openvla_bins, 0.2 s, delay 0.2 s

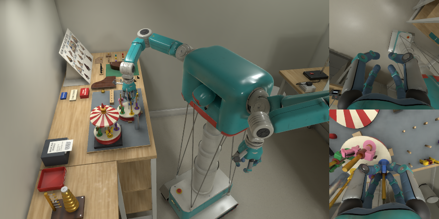R -213 -68 1475, -2 76 65, 80 -37 46, 17, tips 0 -15 123, 15 0 123, 0 15 123, -16 0 122. L 308 212 922, -2 75 66, -100 -5 3, 30, tips 0 22 123, 22 0 123, 0 -21 123, -22 0 123. Base. Camera 1010, 2 -76 -65

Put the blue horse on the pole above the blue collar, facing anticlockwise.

128 128 128 128 128 128 43 128 125 128 131 128 128 128 131 128 125 128 129 128 128 128 128 128 128 61 128 128 128 128 128 128 128 128 128 128 128 128 128 128 128
